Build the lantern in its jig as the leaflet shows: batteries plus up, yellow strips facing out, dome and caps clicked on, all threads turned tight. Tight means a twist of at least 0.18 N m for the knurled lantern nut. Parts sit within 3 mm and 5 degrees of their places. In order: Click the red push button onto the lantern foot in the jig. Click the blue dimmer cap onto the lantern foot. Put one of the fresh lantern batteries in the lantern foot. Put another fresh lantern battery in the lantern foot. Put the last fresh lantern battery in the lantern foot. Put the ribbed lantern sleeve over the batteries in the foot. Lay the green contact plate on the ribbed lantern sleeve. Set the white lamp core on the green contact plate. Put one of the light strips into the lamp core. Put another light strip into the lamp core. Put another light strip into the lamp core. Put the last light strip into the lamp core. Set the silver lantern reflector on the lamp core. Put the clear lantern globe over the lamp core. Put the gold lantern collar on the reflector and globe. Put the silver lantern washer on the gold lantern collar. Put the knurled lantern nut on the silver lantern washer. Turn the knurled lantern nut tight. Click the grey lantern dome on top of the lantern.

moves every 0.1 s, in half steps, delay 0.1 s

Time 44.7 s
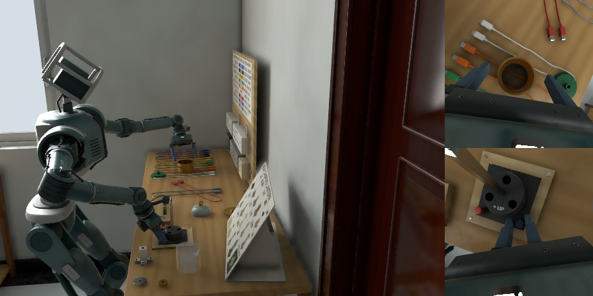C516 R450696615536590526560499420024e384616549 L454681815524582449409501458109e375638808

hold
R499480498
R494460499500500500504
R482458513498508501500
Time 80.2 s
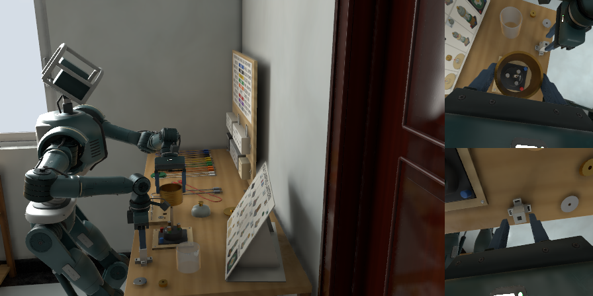C516 R438685586501600500520500402041e373615547 L458656625506583444401500488083e422635719

L501568502
L501568502e493528508
L501566502
L500558500
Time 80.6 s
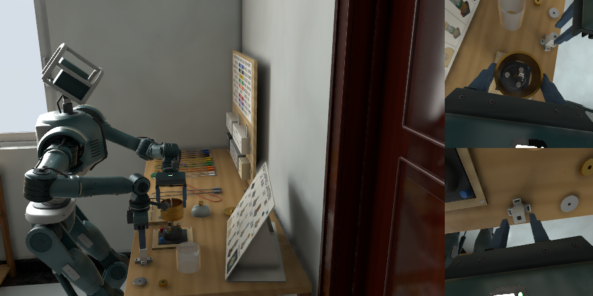C516 R437685586501600500520500402041e373615547 L458671625506583444401500488083e420642721

L498548501
L498528501
hold
hold
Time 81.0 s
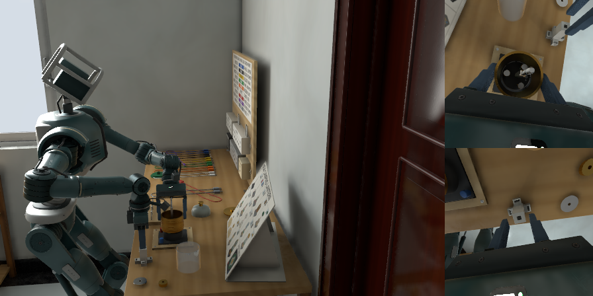C516 R437685586501600500520500402041e373615547 L458680625506583444401499488083e419646721

hold
L500500500
L500504497
L500508497
L499510498
L500510500
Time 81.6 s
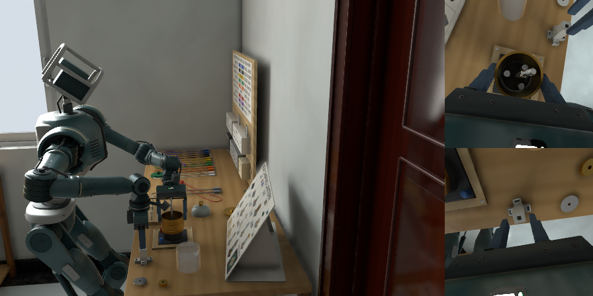C516 R437685586501600500520500402041e373615547 L458681624506582444401499488083e418646720

L500510500
L500510500
L500508500
L500508500
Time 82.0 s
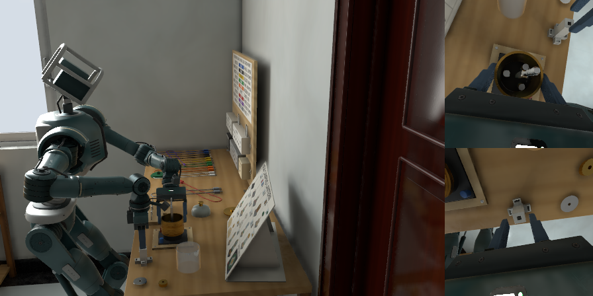C516 R437685586501600500520500402041e373615547 L458683624506583444401499488083e418647720

L500510500
L500510500
L500510500
L500510500
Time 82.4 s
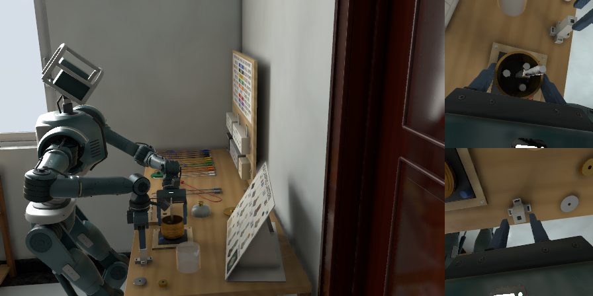C516 R437685586501600500520500402041e373615547 L458686624506582444401499488083e417648720

L500510500
L500510500
L500510500
L500506500
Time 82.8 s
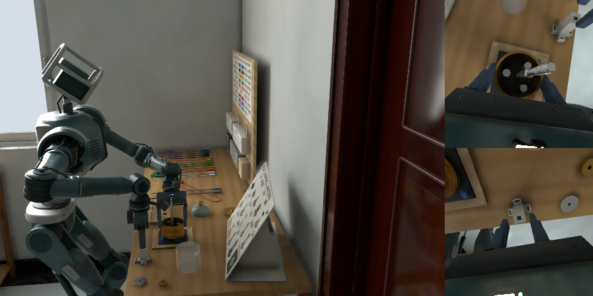C516 R437685586501600500520500402041e373615547 L458688624506582444401499488083e417649720

L500502500
hold
hold
L500502500500500500511
hold
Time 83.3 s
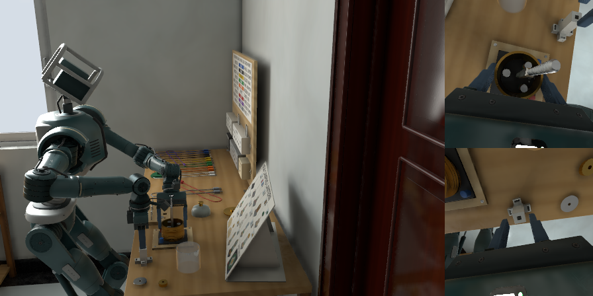C516 R437685586501600500520500402041e373615547 L458688624506582443401499488087e417650720

hold
hold
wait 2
L500474500
L499450506
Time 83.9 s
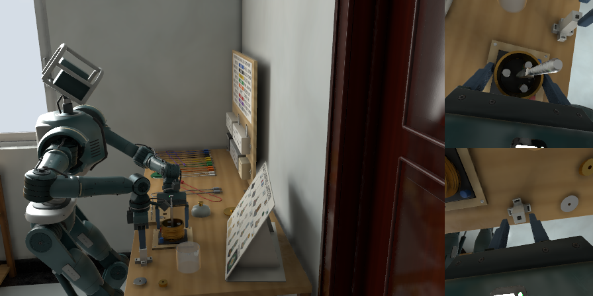C516 R437685586501600500520500402041e373615547 L458686624506582444401499488094e417649720

L496448535e517484540
L493460568500500500460
L489470590500500500460
L485478601501502502460
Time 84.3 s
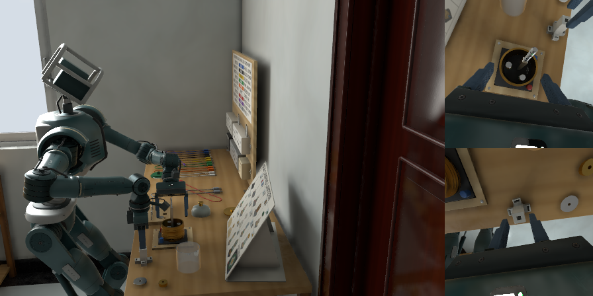C516 R437685586501600500520500402041e373615547 L456677634507582443401500488087e420648733

L481486606501502502460
L479492607500502500460e483512602
L477500607498504501500e476510602
L477508607
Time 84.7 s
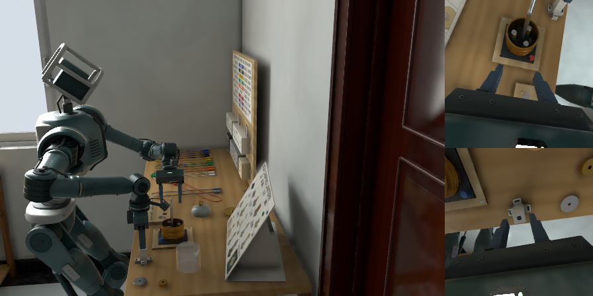C516 R437685586501600500520500402041e373615547 L452674657507582443401501489051e416651755

L477510607501504502500
L475512608501504502500
L475512608501504502500
L475512608501504502500
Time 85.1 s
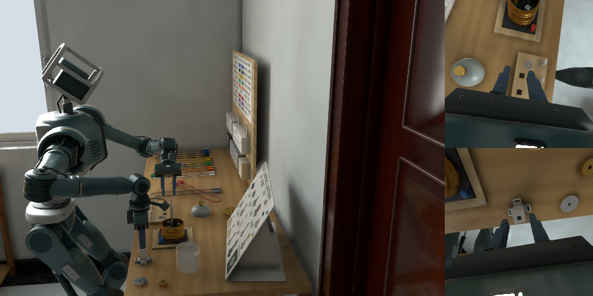C516 R437685586501600500520500402041e373615547 L447676680505582443400500491034e406653775

L474512606
L474512606500504500500
L475512608e430480577
L477512607501504502500e429472572
